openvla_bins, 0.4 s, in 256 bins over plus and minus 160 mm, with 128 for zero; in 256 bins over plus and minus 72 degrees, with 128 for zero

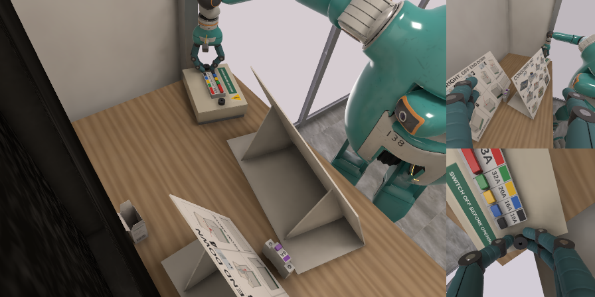R -55 -271 1057, -7 63 77, -100 -6 -5, 15, tips 0 -19 145, 12 11 147, -12 15 147. L 401 96 375, -74 -24 63, 63 -58 51, 126, tips 0 75 145, 12 -74 147, -12 -74 147. Base. Camera 739, 7 -62 -78

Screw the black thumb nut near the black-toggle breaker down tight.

125 128 128 121 185 199 0 128 137 123 128 121 125 128 121 124 128 128 128 128 128 128 255 128 128 128 128 128 128 128 128 128 128 128 128
